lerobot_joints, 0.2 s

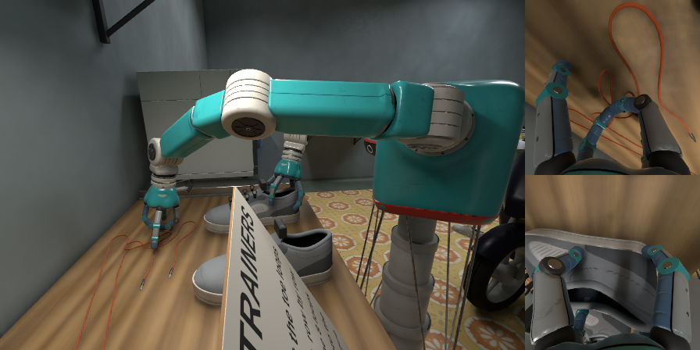R joints 92 8 -83 86 80 -58 -72, 369 172 54, 9 39 -92, -99 16 -3, 91, tips 0 -57 123, 59 0 124, 0 48 123, -54 0 123. L joints 91 48 -115 54 -68 58 -122, 626 402 24, 16 14 -98, -77 -61 -21, 0, tips 0 4 113, 75 0 122, 0 -5 113, -75 0 122. Torso joints 458. Base. Camera 100 817 364, 43 -85 -30, -89 -45 -3
{"right_j1.pos": 91.9, "right_j2.pos": 7.8, "right_j3.pos": -82.5, "right_j4.pos": 85.6, "right_j5.pos": 79.9, "right_j6.pos": -58.2, "right_j7.pos": -72.3, "right_grip.pos": 73, "right_thumb_x.pos": 0.0, "right_thumb_y.pos": -57.1, "right_thumb_z.pos": 123.0, "right_index_x.pos": 58.8, "right_index_y.pos": 0.0, "right_index_z.pos": 123.6, "right_middle_x.pos": 0.0, "right_middle_y.pos": 47.8, "right_middle_z.pos": 123.2, "right_ring_x.pos": -53.7, "right_ring_y.pos": 0.0, "right_ring_z.pos": 123.3, "left_j1.pos": 91.0, "left_j2.pos": 48.3, "left_j3.pos": -115.5, "left_j4.pos": 54.2, "left_j5.pos": -68.5, "left_j6.pos": 57.7, "left_j7.pos": -122.2, "left_grip.pos": 0, "left_thumb_x.pos": 0.0, "left_thumb_y.pos": 4.0, "left_thumb_z.pos": 113.0, "left_index_x.pos": 75.4, "left_index_y.pos": 0.0, "left_index_z.pos": 121.9, "left_middle_x.pos": 0.0, "left_middle_y.pos": -5.3, "left_middle_z.pos": 112.9, "left_ring_x.pos": -75.2, "left_ring_y.pos": 0.0, "left_ring_z.pos": 121.8, "t1.pos": 458.3, "forward.pos": 0.0, "left.pos": 0.0, "turn_left.pos": 0.0}

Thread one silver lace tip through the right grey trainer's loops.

{"right_j1.pos": 91.6, "right_j2.pos": 7.8, "right_j3.pos": -82.4, "right_j4.pos": 85.3, "right_j5.pos": 80.3, "right_j6.pos": -57.9, "right_j7.pos": -73.0, "right_grip.pos": 61, "right_thumb_x.pos": 0.0, "right_thumb_y.pos": -20.1, "right_thumb_z.pos": 117.0, "right_index_x.pos": 9.8, "right_index_y.pos": -5.0, "right_index_z.pos": 114.6, "right_middle_x.pos": 0.0, "right_middle_y.pos": 3.7, "right_middle_z.pos": 108.3, "right_ring_x.pos": -5.7, "right_ring_y.pos": -5.0, "right_ring_z.pos": 110.3, "left_j1.pos": 90.8, "left_j2.pos": 48.2, "left_j3.pos": -115.4, "left_j4.pos": 54.1, "left_j5.pos": -68.5, "left_j6.pos": 57.6, "left_j7.pos": -122.2, "left_grip.pos": 0, "left_thumb_x.pos": 0.0, "left_thumb_y.pos": 1.5, "left_thumb_z.pos": 104.5, "left_index_x.pos": 87.6, "left_index_y.pos": 0.0, "left_index_z.pos": 114.8, "left_middle_x.pos": 0.0, "left_middle_y.pos": 2.7, "left_middle_z.pos": 101.4, "left_ring_x.pos": -85.3, "left_ring_y.pos": 0.0, "left_ring_z.pos": 116.8, "t1.pos": 458.3, "forward.pos": 0.0, "left.pos": 0.0, "turn_left.pos": 0.0}
